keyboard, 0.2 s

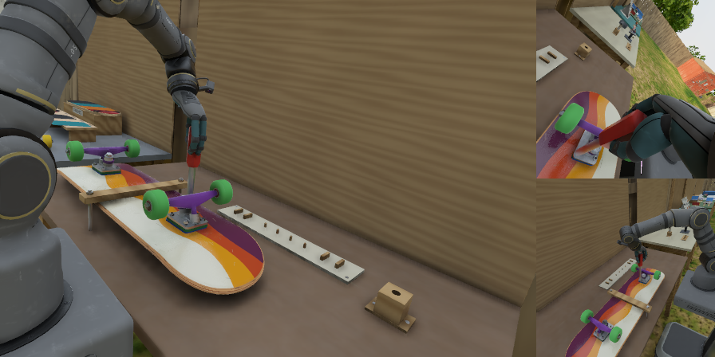R -140 142 653, 0 100 0, 51 0 -86, 22, tips 12 23 105, 18 59 106, 4 55 105. Base. Camera 377, 4 28 96, 99 -14 0

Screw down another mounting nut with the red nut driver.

> thumb -1 -5 1 index 0 5 1 middle 0 2 0
